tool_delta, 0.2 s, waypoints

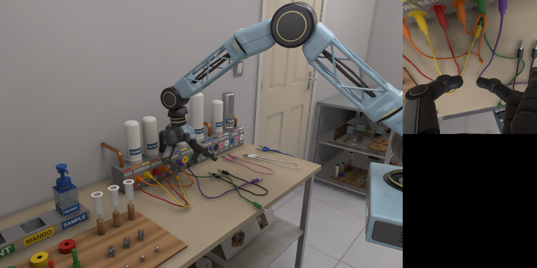R -67 510 1079, 9 100 -3, 85 -6 52, 26, tips 0 -26 158, 30 124 157, 0 23 160, -30 125 157. Base. Camera 1415, 0 33 95, 100 0 0

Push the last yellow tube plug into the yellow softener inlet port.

R494491519504499519499t500500500i500500501m500500500r500500501
